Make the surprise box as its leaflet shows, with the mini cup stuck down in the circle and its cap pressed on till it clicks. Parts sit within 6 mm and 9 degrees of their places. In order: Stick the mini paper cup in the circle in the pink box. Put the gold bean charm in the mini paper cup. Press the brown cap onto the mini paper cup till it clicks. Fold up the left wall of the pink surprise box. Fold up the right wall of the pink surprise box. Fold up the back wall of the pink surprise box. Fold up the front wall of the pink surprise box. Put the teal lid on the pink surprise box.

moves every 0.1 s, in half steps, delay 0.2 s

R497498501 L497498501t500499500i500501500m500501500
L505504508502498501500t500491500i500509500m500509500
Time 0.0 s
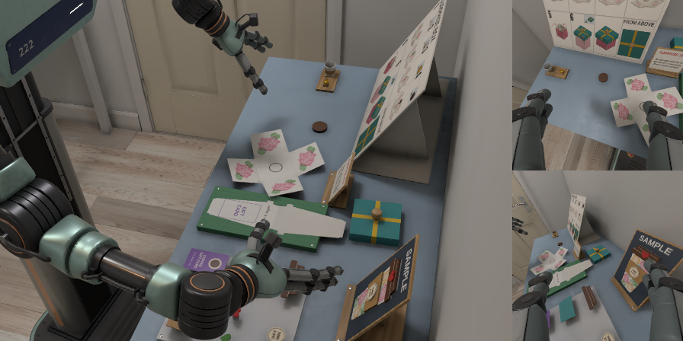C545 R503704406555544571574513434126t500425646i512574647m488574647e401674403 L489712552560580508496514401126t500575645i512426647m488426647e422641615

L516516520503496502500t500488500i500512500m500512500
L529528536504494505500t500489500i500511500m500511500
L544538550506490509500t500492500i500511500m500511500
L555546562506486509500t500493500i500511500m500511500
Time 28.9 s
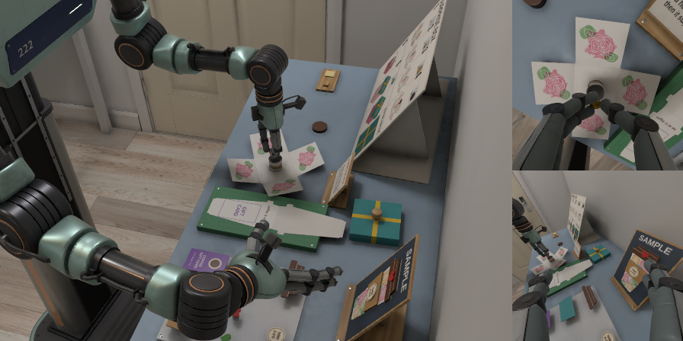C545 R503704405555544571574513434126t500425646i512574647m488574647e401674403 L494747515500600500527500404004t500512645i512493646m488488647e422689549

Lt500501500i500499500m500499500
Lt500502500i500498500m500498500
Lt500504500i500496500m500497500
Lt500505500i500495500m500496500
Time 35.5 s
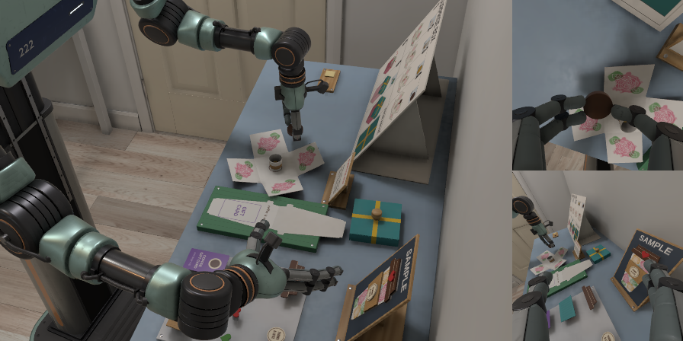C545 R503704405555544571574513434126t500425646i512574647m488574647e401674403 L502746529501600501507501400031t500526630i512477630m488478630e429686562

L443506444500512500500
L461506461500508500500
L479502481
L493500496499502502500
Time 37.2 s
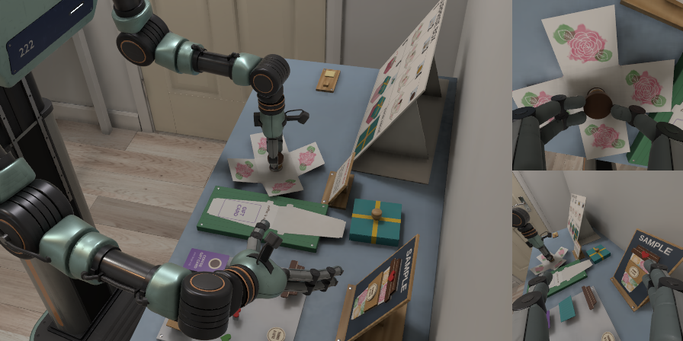C545 R503704405555544571574513434126t500425646i512574647m488574647e401674403 L494754516500600495497495400031t500526630i512477630m488478630e422689552

L497518501
L496518502
hold
hold
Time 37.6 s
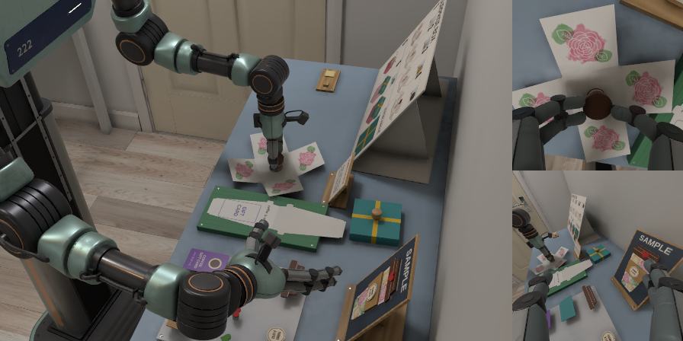C545 R503704405555544571574513434126t500425646i512574647m488574647e401674403 L494755516501600495497495400031t500525629i512476630m488478630e422689552

L496510502
L498504503
L500504512
L503504521
L505504532
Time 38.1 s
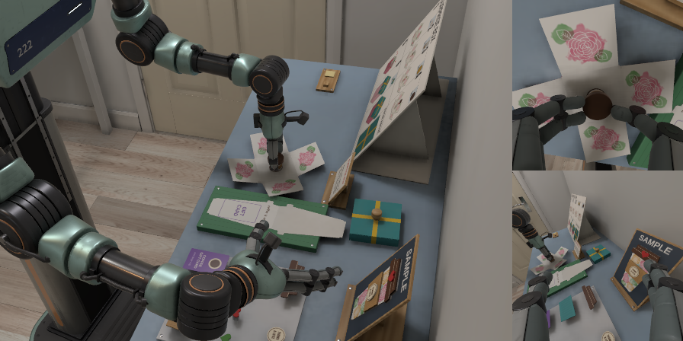C545 R503704405555544571574513434126t500425646i512574647m488574647e402674403 L494755516500600494497494400031t500526629i512476630m488478630e422689553

L506504535
L505504532
L505504529t500492497i500507498m500506498
L501502520t500497499i500502499m500502499
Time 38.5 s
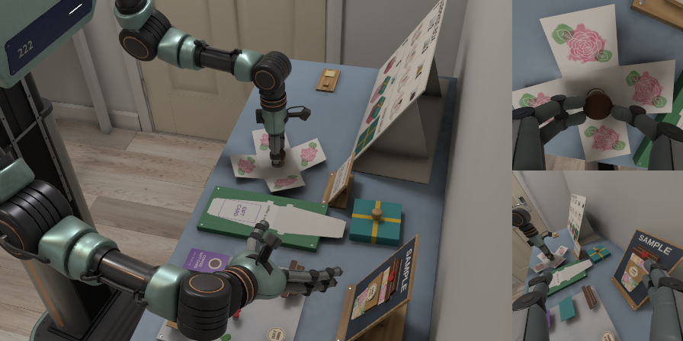C545 R503704405555544571574513434126t500425646i512574647m488574647e401674403 L496755521500600494497494400031t500526629i512477630m488478630e423688558

L498498511t500501500i500499500m500499500
L497484505t500502500i500498500m500498500
L496466502t500504500i500496500m500496500
L497460501t500507500i500493500m500491500
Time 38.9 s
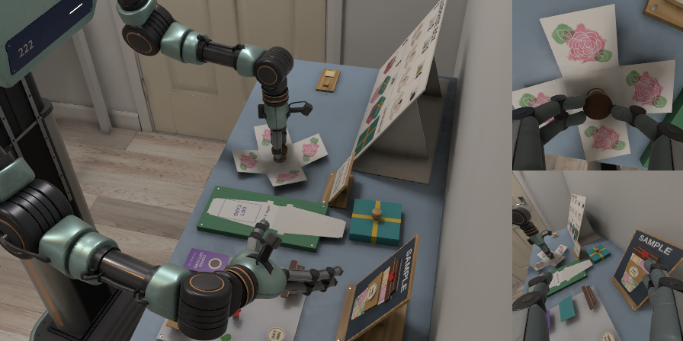C545 R503704405555544571574513434126t500425646i512574647m488574647e401674403 L496754524500600495497495400032t500526629i512476630m488478630e424687560

L497464501t500506501i500493500
L498478499m500494500
hold
hold
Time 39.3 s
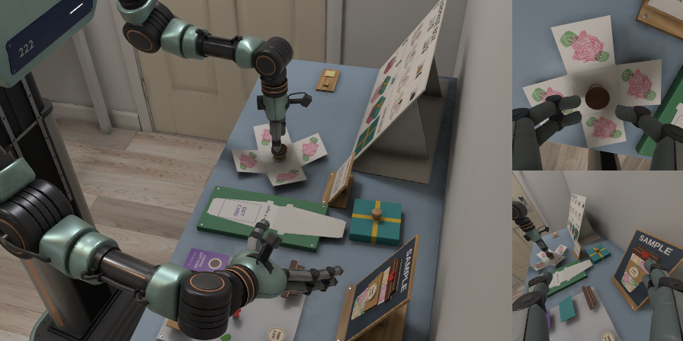C545 R503704405555544571574513434126t500425646i512574647m488574647e401674403 L496747525500600495497495400046t500533629i512469630m488470630e424687562

hold
Li500500501m500499501
Lt500504505i500495506m500495506
L499498502t500516514i500482514m500482514
Lt500530516i500468515m500468515
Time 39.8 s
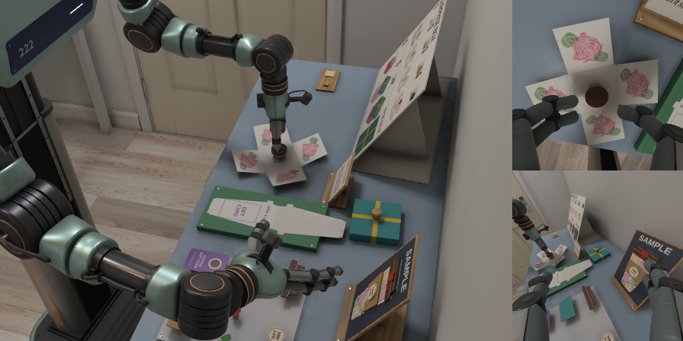C545 R503704405555544571574513434126t500425646i512574647m488574647e401674403 L496747524500600495497495400051t500535631i512467632m488467632e424687562

Lt500535509i500466509m500466509
hold
Lt500513499i500490500m500490500
Li500497500m500497500
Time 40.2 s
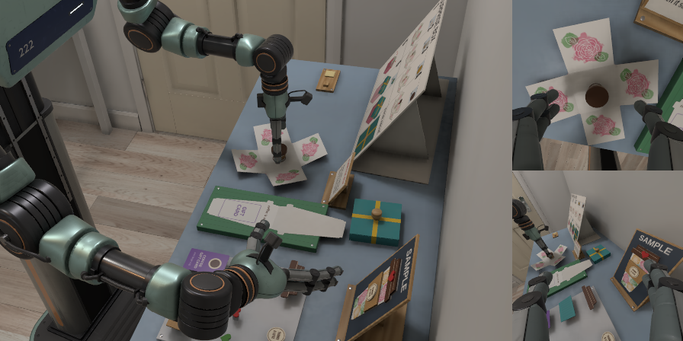C545 R503704405555544571574513434126t500425646i512574647m488574647e401674403 L496747524500600495497495400124t500571646i512429647m488429647e424687562

hold
L498498503500498500500t500495500i500505500m500505500
L494500520496492500500
L489500538489484498500t500495500i500505500m500505500
L489500555485476497500t500499500i500501500m500501500
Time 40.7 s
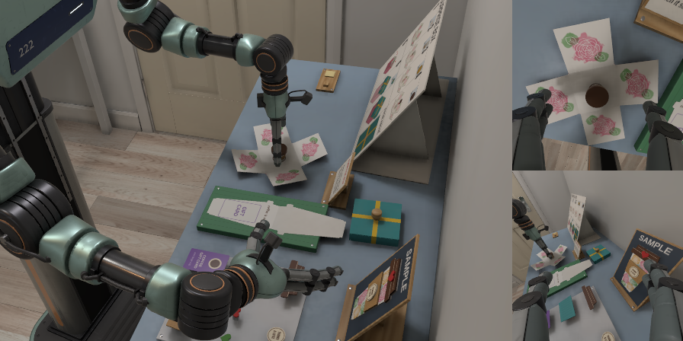C545 R503704405555544571574513434126t500425646i512574647m488574647e401674403 L496747525500600494498494400126t500572646i512429647m488429647e424686565

L488500559484474499500t500496501i500503501m500503501
L489498550487476499500t500498500i500501500m500501500
L492498535489482498500t500498500i500502500m500502500
L494498520494490498500t500501499i500500499m500500499
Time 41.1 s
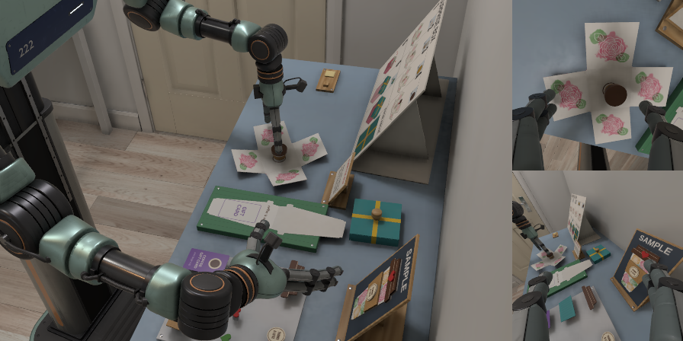C545 R503704405555544571574513434126t500425646i512574647m488574647e401674403 L494747534502599486512486402120t500569646i512432647m488432647e423680579

Lt500498500i500501500m500501500
Lt500501500i500499500m500499500
Lt500501500i500499500m500499500
hold
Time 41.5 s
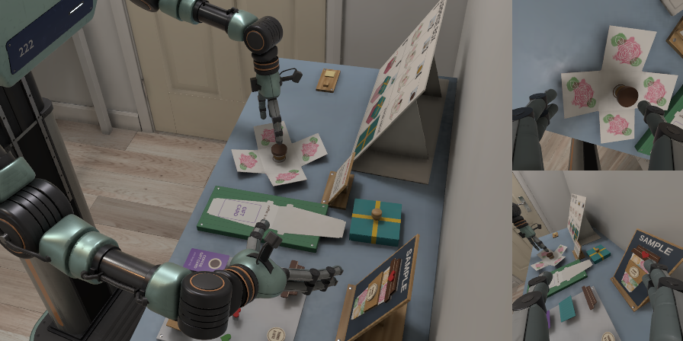C545 R503704405555544571574513434126t500425646i512574647m488574647e401674403 L494747539505598482520481404116t500567646i512434647m488434647e422675588

hold
L497510501
L498522499499500502500
L498526499
L498520499t500496500i500504500m500504500
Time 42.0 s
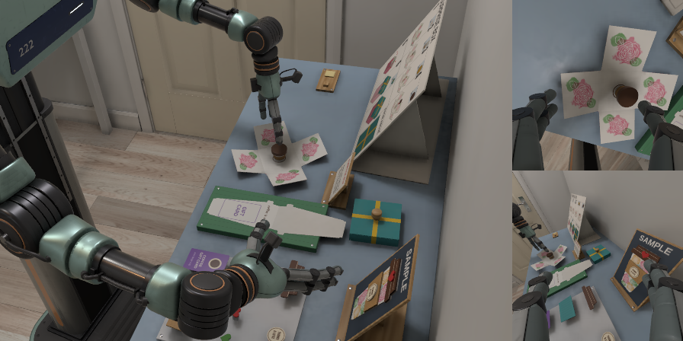C545 R503704405555544571574513434126t500425646i512574647m488574647e401674403 L493749539504598482520481404118t500568646i512433647m488433647e422676586

L498514496498498499500t500488500i500511500m500511500
L500504493i500511500m500511500
L499494490504500500500t500492500i500511500m500511500
L499490490512502503500t500494500i500511500m500511500
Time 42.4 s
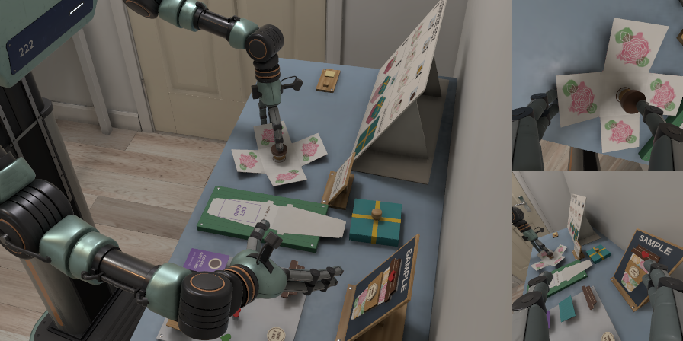C545 R503704405555544571574513434126t500425646i512574647m488574647e401674403 L494753538504598480521480404104t500561646i512440647m488440647e421678584

L501486487518500505500t500495500i500511500m500511500
L501484487523500505500t500494500i500511500m500511500
L501484487521500504500t500492500i500512500m500511500
L501488487519500503500t500491500i500512500m500512500
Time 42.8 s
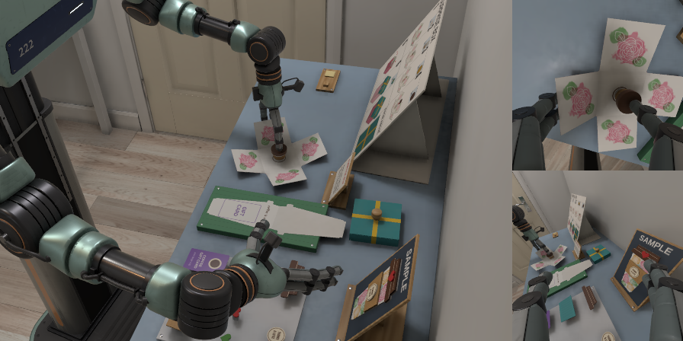C545 R503704405555544571574513434126t500425646i512574647m488574647e401674403 L494751536502599489521489403084t500554646i512453647m488453647e422682576

L500492488515500503500t500491500i500512500m500512500
L501492487511500502500t500491500i500512500m500512500
L500496488t500491500i500512500m500512500
L501498487498500499500t500489500i500513500m500513500
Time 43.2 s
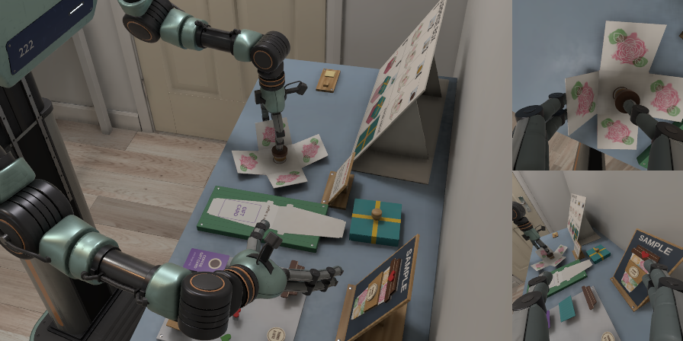C545 R503704405555544571574513434126t500425646i512574647m488574647e401674403 L494749534499600502521502402060t500544646i512467647m488467647e423685567

L501500487t500488500i500512500m500512500
L503498485496500500500t500488500i500506500m500506500
L501498484496500500500t500487499i500505499m500505499
L501498487t500493499i500502499m500502499
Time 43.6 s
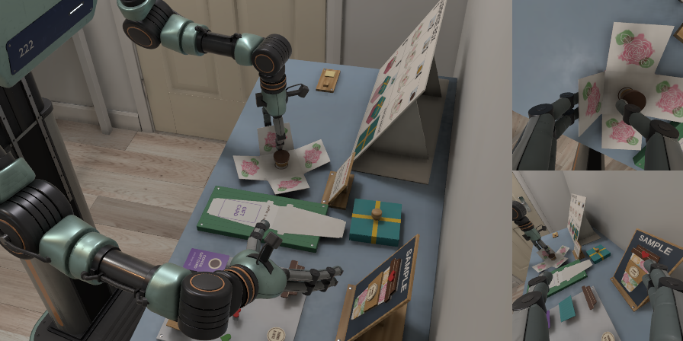C545 R503704405555544571574513434126t500425646i512574647m488574647e401674403 L495749531500600502521502402033t500531646i512481647m488481647e424686564

L502500489497500498500t500497499i500505499m500505499
L501500491t500497500i500501500m500501500
Lt500496500
L499498497
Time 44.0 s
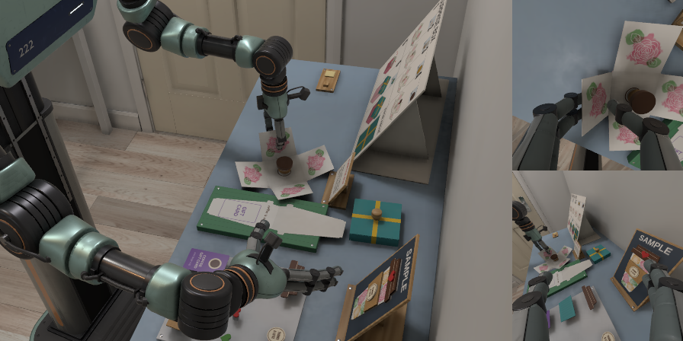C545 R503704405555544571574513434126t500425646i512574647m488574647e401674403 L496749528500600499521499402021t500522645i512484646m488484646e424687563

Lt500499500i500501500m500501500
Lt500497499i500504499m500504499
Lt500499500i500501500m500501500
Lt500496499i500503499m500502499
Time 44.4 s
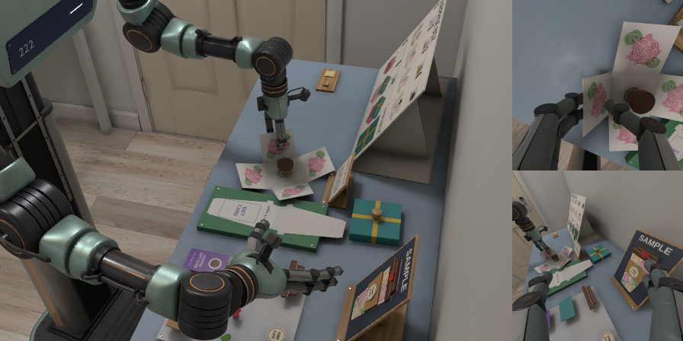C545 R503704405555544571574513434126t500425646i512574647m488574647e401674403 L496749527501600499521499402017t500519645i512484646m488485646e424687562

L497498501t500500501i500498501m500498501
hold
hold
Li500499500m500499500
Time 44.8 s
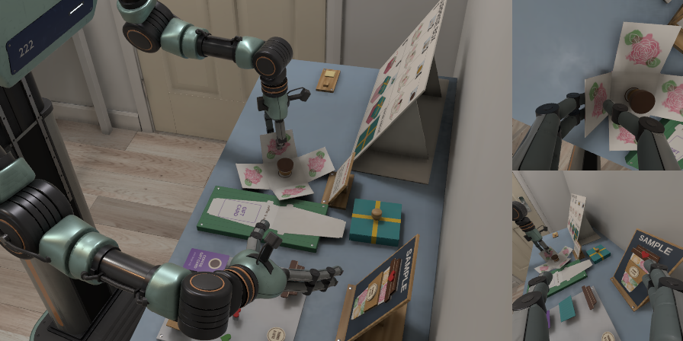C545 R503704405555544571574513434126t500425646i512574647m488574647e401674403 L496749527501600499521499402014t500517645i512486646m488486646e424687562

hold
hold
hold
hold
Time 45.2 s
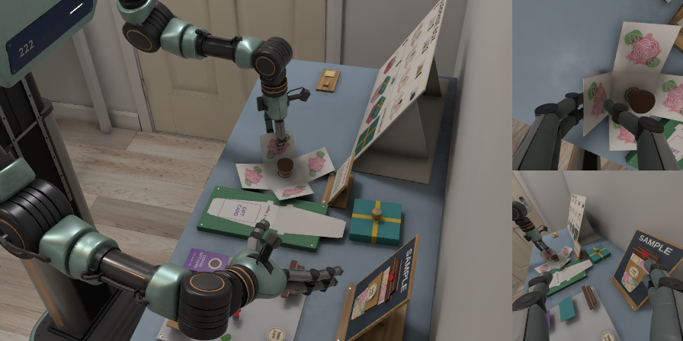C545 R503704405555544571574513434126t500425646i512574647m488574647e401674403 L496749527501600499521499402016t500518646i512484647m488484647e424687562

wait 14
L496496509496500500500t500507500i500493500m500492500
L494492520494500498500t500515500i500484500m500484500
L491492532t500522500i500478500m500477500
L491492537502500501500t500525500i500474500m500474500
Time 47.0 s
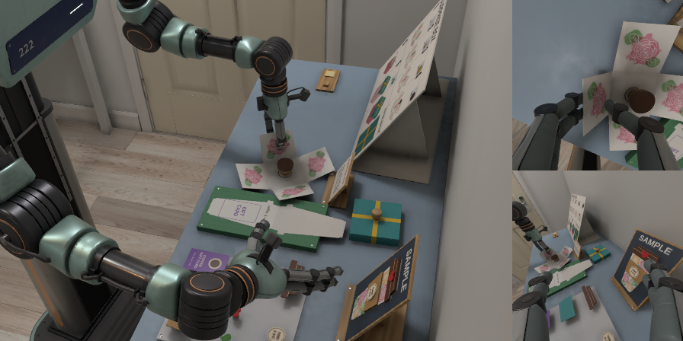C545 R503704405555544571574513434126t500425646i512574647m488574647e401674403 L496749528501600497521497402023t500521646i512481647m488481647e423686566

L491494532
L494492524
L494484513
L498472503
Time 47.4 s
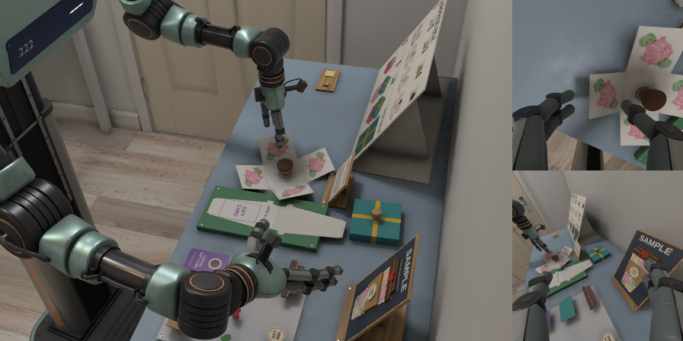C545 R503704406555544571574513434126t500425646i512574647m488574647e401674403 L494748535500600497521497402072t500545646i512456647m488456647e423684572

L498460499
L498456496
L499470497
L498488499
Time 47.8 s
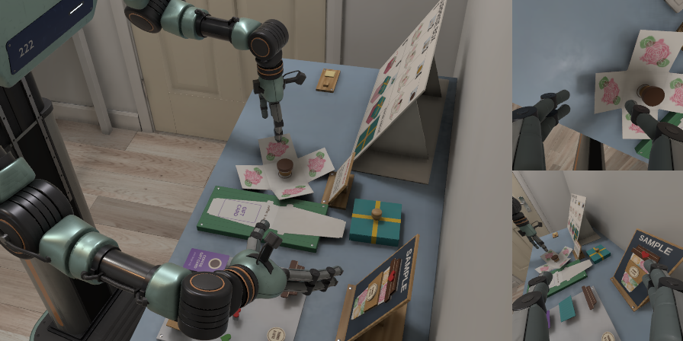C545 R503704405555544571574513434126t500425646i512574647m488574647e401674403 L494741536501600498521497402079t500549646i512452647m488452647e424681577

hold
hold
L503502481502506501500t500495500i500503500m500504500
L508504458502512501500t500488500i500511500m500512500
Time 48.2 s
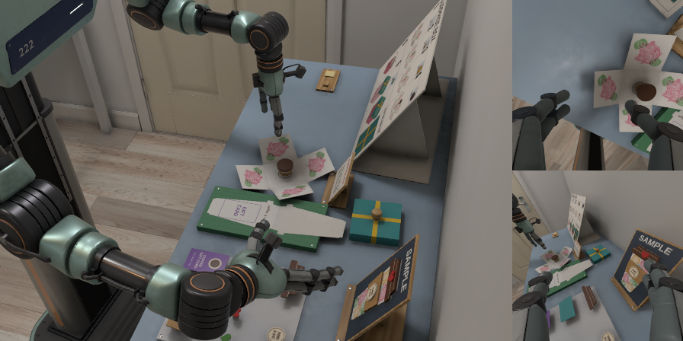C545 R503704405555544571574513434126t500425646i512574647m488574647e401674403 L494739536500600498521497402079t500549646i512452647m488452647e425681577

L513508432501516498500
L517512418503520499500t500490500i500511500m500512500
L518512414503522499500t500498500i500502500m500502500
L517510418503522499500t500495499i500504499m500504499
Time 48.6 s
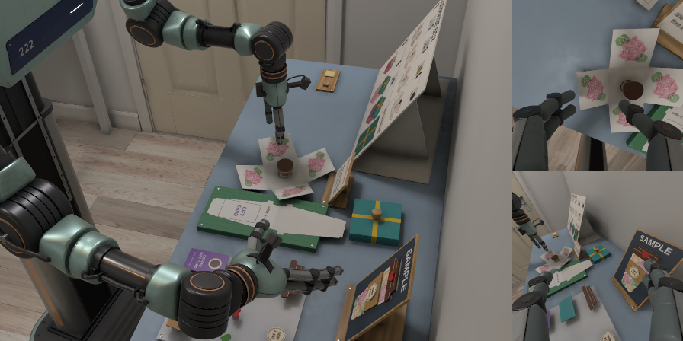C545 R503704405555544571574513434126t500425646i512574647m488574647e401674403 L497741523500600499510499401057t500537646i512463647m488464647e426687559

L511508438501518498500t500499500i500501500m500501500
L507504459500512500500t500496499i500504499m500504499
L502500482t500499500i500503500m500502500
Lt500497500m500502500
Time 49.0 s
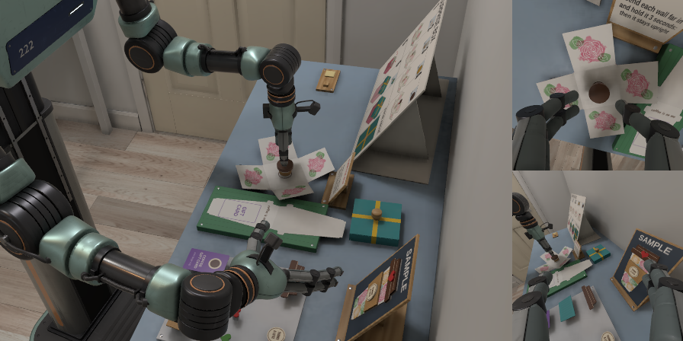C545 R503704405555544571574513434126t500425646i512574647m488574647e401674403 L500743510500600500497500400051t500534646i512466647m488467646e428689543

Lt500500501
L499500502t500501500
L499502502t500501500
L501520503
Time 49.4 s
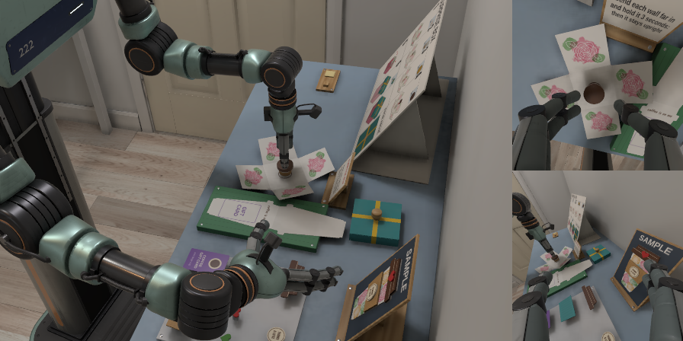C545 R503704405555544571574513434126t500425646i512574647m488574647e401674403 L500743509500600500497500400047t500533646i512468646m488468646e428689542

L500536504499500497500
L500540504
L498532503
L499518502
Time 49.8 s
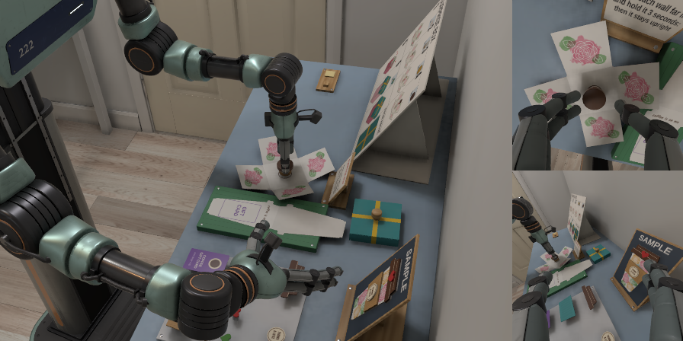C545 R503704405555544571574513434126t500425646i512574647m488574647e401674403 L500749509500600500497500400048t500533646i512468646m488468646e427689542

hold
hold
Lt500496500i500504500m500504500
Lt500495500i500505500
Lt500495500i500505500m500504500
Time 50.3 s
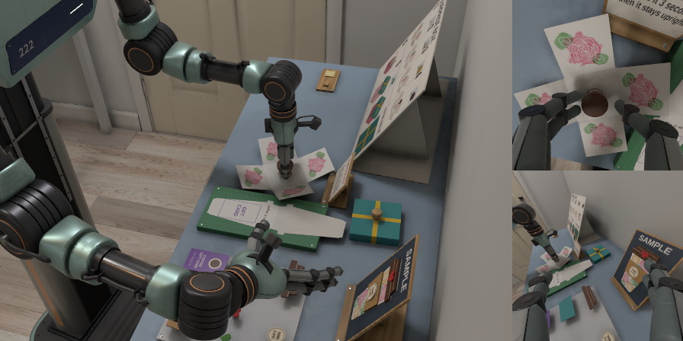C545 R503704405555544571574513434126t500425646i512574647m488574647e401674403 L500752509501600500497500400046t500532646i512469646m488469646e427689542

Lt500495500i500505500m500504500
Lt500495500i500505500m500504500
Lt500495500i500505500m500504500
Lt500499500i500505500m500499500
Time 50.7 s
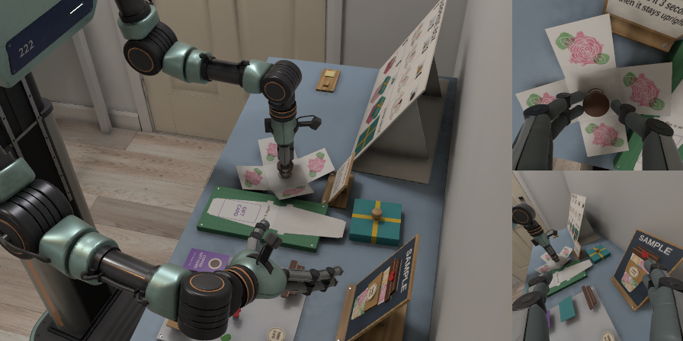C545 R503704405555544571574513434126t500425646i512574647m488574647e401674403 L500752509501600500497500400036t500527646i512474646m488473646e427689542

Lt500497499i500501500m500502500
Lt500495498i500502499m500503499
hold
Lt500496499i500503499
hold
